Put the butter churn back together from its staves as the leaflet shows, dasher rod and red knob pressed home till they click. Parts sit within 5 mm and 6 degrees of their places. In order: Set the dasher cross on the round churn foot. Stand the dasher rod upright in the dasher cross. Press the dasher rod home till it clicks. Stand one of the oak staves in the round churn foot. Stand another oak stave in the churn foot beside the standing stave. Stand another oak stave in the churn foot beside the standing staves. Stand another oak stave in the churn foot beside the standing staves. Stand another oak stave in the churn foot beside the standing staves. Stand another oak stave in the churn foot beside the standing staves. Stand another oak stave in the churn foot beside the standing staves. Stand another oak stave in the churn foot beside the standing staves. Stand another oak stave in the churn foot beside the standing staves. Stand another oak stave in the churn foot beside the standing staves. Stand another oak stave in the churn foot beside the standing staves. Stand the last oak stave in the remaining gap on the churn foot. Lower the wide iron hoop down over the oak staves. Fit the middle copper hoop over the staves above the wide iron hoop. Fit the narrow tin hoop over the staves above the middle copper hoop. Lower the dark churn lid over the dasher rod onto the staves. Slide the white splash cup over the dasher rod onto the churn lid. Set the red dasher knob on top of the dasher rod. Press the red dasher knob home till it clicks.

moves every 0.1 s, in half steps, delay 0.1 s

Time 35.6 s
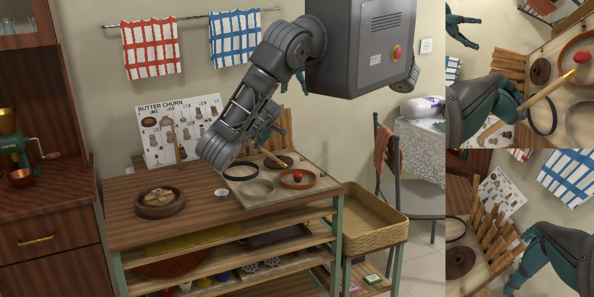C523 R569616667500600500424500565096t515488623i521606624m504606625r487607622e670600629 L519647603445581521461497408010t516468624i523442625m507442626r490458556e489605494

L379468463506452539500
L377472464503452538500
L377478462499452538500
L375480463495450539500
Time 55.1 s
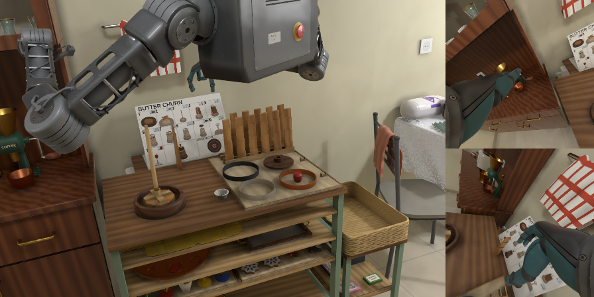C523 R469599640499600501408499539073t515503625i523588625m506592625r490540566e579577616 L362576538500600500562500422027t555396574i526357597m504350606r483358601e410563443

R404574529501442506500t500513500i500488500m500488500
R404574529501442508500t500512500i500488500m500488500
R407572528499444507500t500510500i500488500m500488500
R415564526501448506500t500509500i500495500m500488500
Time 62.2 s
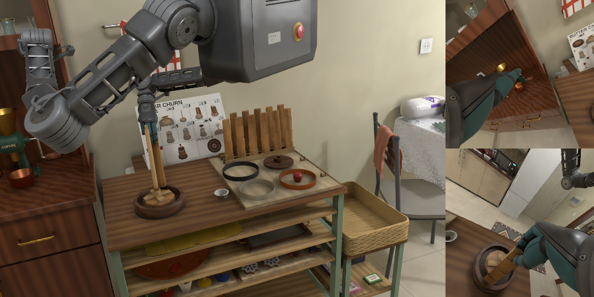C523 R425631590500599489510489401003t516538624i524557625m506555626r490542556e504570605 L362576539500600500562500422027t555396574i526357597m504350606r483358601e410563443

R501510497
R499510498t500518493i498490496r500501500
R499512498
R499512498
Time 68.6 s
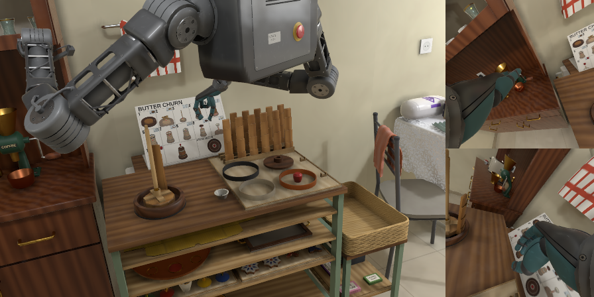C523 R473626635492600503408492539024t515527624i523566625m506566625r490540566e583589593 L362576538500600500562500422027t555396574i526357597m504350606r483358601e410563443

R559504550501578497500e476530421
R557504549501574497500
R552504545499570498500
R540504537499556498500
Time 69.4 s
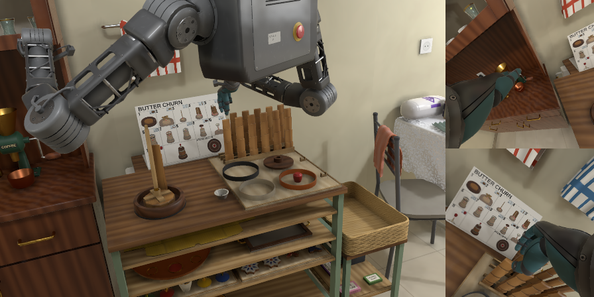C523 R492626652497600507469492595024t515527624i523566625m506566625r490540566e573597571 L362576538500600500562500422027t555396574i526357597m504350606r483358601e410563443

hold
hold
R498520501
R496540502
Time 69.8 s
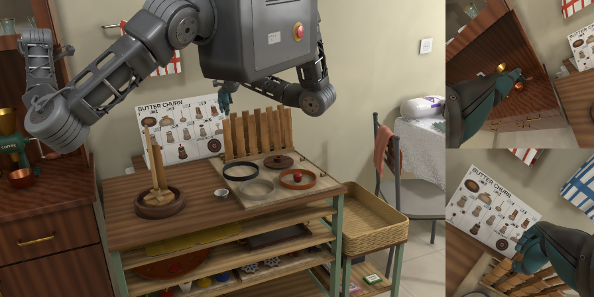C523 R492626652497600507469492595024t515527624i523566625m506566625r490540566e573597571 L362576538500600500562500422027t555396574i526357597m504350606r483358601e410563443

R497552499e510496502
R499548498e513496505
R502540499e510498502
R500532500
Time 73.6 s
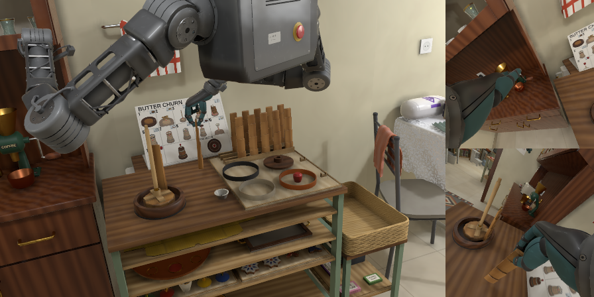C523 R462627617490599500401490486003t515537624i523555625m506554625r490543556e578584607 L362576539500600500562500422027t555396574i526357597m504350606r483358601e410563443

R440498437497424503500
R442500438497428503500
R447500438498436501500
R449504437498450501500
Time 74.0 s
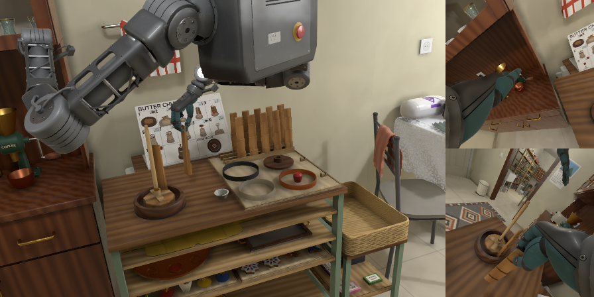C523 R451627606490599495418489444003t515537624i523555625m506554625r490543556e560584614 L362576539500600500562500422027t555396574i526357597m504350606r483358601e410563443

R448506436500464500500
R455510441500480500500
R465508454
R482504473
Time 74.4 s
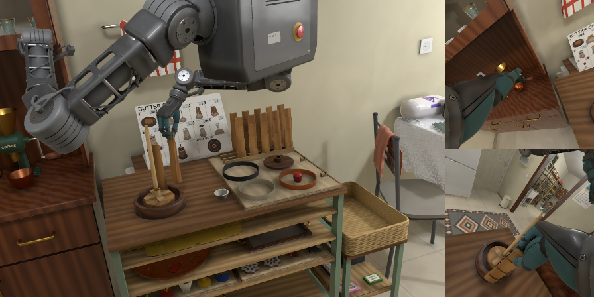C523 R440628592492599491441488420003t515537624i523555625m506554625r490543556e544585613 L362576538500600500562500422027t555396574i526357597m504350606r483358601e410563443

hold
hold
R501500502
hold
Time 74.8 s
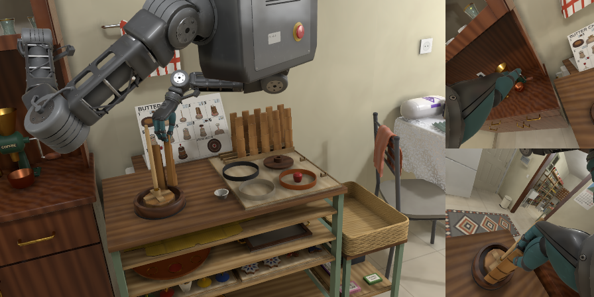C523 R437629589492599491442488420003t515537624i523555625m506554625r490543556e541585611 L362576539500600500562500422027t555396574i526357597m504350606r483358601e410563443

hold
hold
R499502498500498500500
R497504497503492501500
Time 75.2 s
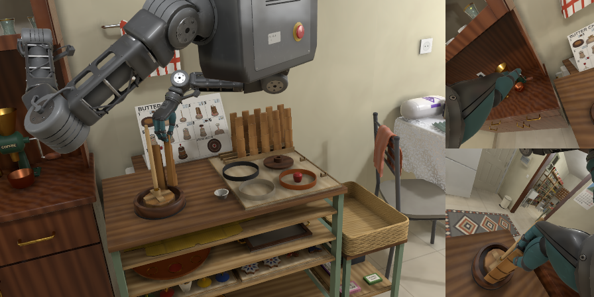C523 R437629589492599491442488420003t515537624i523555625m506554625r490543556e541585611 L362576538500600500562500422027t555396574i526357597m504350606r483358601e410563443

R491506495503488501500t501518494
R490506493503486501500
R490508493502488499500
R492506492502490499500
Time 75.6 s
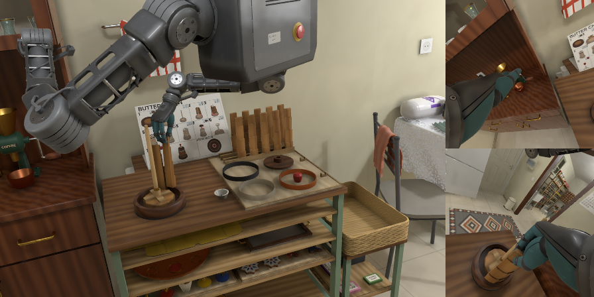C523 R436631588492599492448489415003t515537624i523555625m506554625r490543556e539585611 L362576538500600500562500422027t555396574i526357597m504350606r483358601e410563443

R491506495502492499500
R492506492500494500500
R493508494500496500500
R497510497500496500500
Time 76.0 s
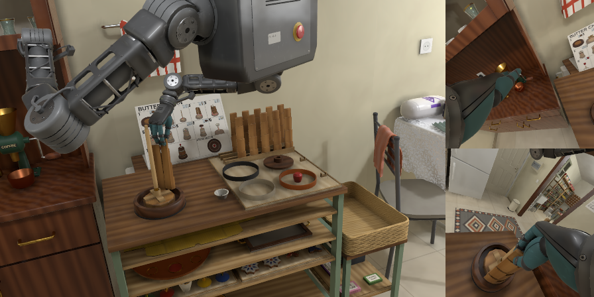C523 R434632586493599492453490412003t515537624i523555625m506554625r490543556e535584610 L362576538500600500562500422027t555396574i526357597m504350606r483358601e410563443

R497512499
R499512498
R497512499
R497512499502498499500
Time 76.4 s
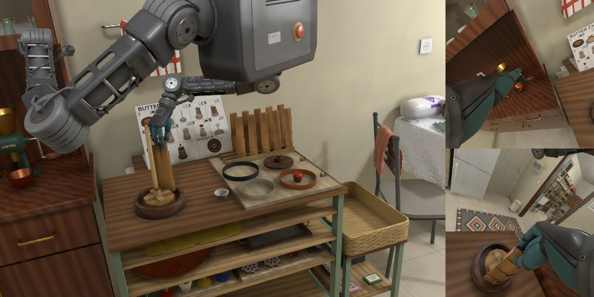C523 R434634586494600492454490412003t515537624i523555625m506554625r490543556e534584610 L362576538500600500562500422027t555396574i526357597m504350606r483358601e410563443

R497512499
R497510497
R498512496
R498512496502498499500
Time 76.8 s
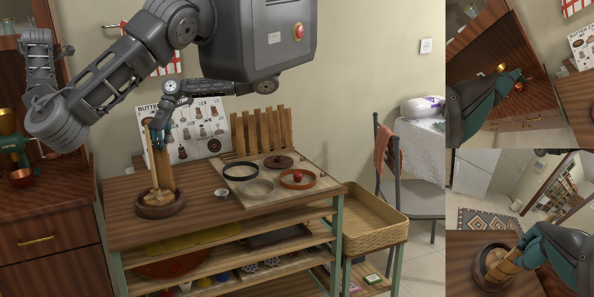C523 R433637586494600493455491411003t515537624i523555625m506554625r490543556e533585609 L362576538500600500562500422027t555396574i526357597m504350606r483358601e410563443

R499512498
R497510499502500499500
R500512500
R503500501500500500500
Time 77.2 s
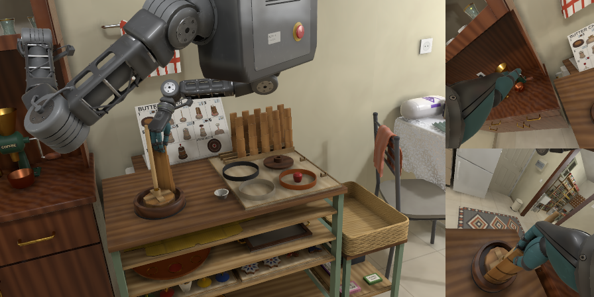C523 R433638585494600494455492411003t515537624i523555625m506554625r490543556e532585608 L362576539500600500562500422027t555396574i526357597m504350606r483358601e410563443

hold
hold
hold
hold
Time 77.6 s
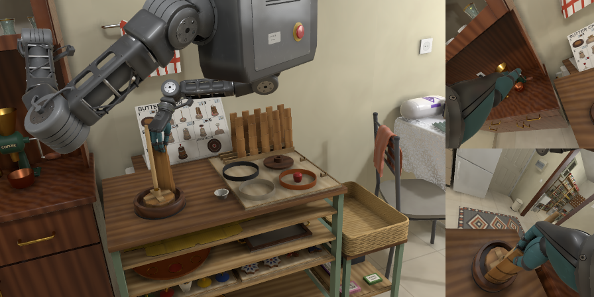C523 R433638585494600494455492411003t515537624i523555625m506554625r490543556e532585608 L362576538500600500562500422027t555396574i526357597m504350606r483358601e410563443

hold
Rt500510497i499495499m500496498
R500498500t500501500i500499500m500499500
Rt500498500i500502500m500502500
Rt500496500i500504500m500504500
Rt500492500i500510500m500511500r500499502
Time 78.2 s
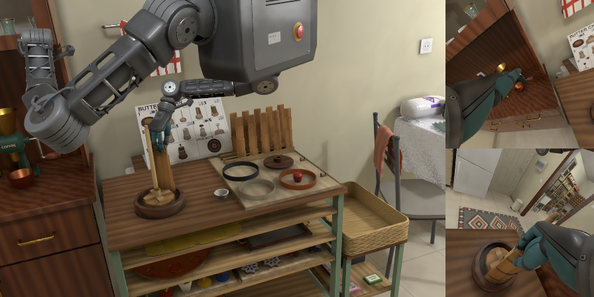C523 R433638585494600494455492411006t515535625i523556626m506556626r490543556e532585609 L362576538500600500562500422027t555396574i526357597m504350606r483358601e410563443

Rt500493500r500499505
Rt500496500m500506500r500497506
Rr500498506
R500488500r500499505
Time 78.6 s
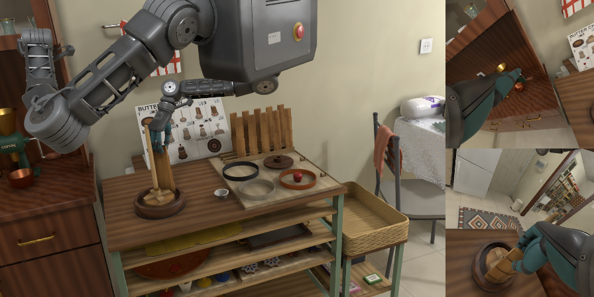C523 R433638585494600494455492411023t515528625i523566626m506566626r490540561e532585609 L362576538500600500562500422027t555396574i526357597m504350606r483358601e410563443

R501464502
R506446508
R513442520500502500500
R526454534499510498500r500500501
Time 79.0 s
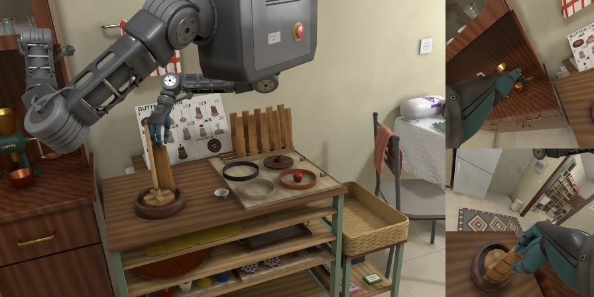C523 R434630586494600494455492411024t515528625i523566626m506566626r490540565e533584610 L362576539500600500562500422027t555396574i526357597m504350606r483358601e410563443

R541470550499526498500
R557486560499544498500
R568496566500560500500
R573500571500570500500
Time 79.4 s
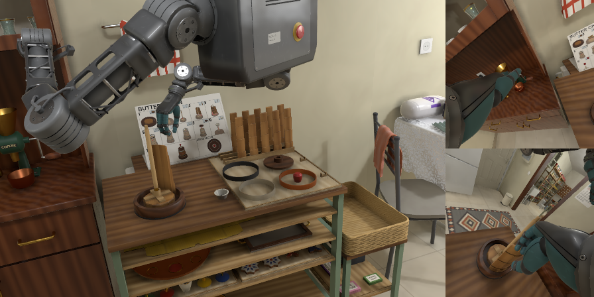C523 R441625595494600495441492420024t515528625i523566626m506566626r490540566e544583615 L362576538500600500562500422027t555396574i526357597m504350606r483358601e410563443

R576502574500574500500
R579502575499574498500
R579502575499576498500
R578502573500576500500e602488468
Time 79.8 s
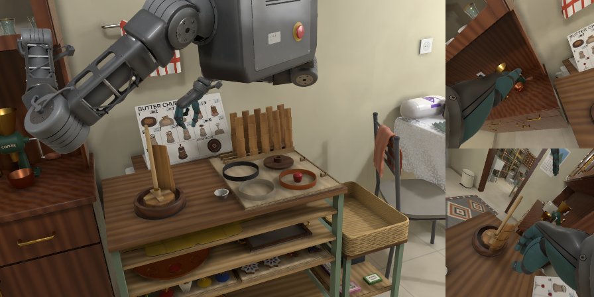C523 R459625611492600498407492464024t515528625i523566626m506566626r490540566e570582615 L362576539500600500562500422027t555396574i526357597m504350606r483358601e410563443

R578502573500576500500e592492455
R578504573500576500500e577498447
R576502574500576500500e562504438
R576502574499576498500e547514427
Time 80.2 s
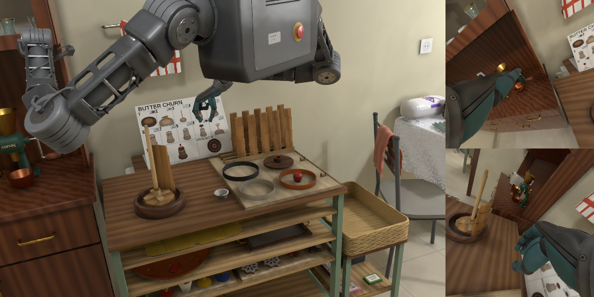C523 R474625626492600502402492517024t515528625i523566626m506566626r490540566e589579607 L362576539500600500562500422027t555396574i526357597m504350606r483358601e410563443

R578502573499576498500e531522421
R578504573499578498500e515528419
R578506573501578497500
R575504572501576497500
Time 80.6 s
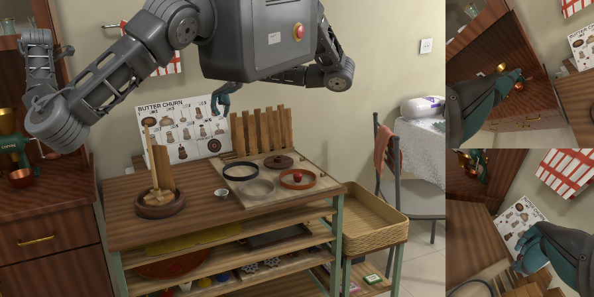C523 R490625641494600505424492564024t515528625i523566626m506566626r490540566e596583592 L362576538500600500562500422027t555396574i526357597m504350606r483358601e410563443

R571504567499572498500
R562502556500562500500
R545502543500546500500
R527504527499528498500
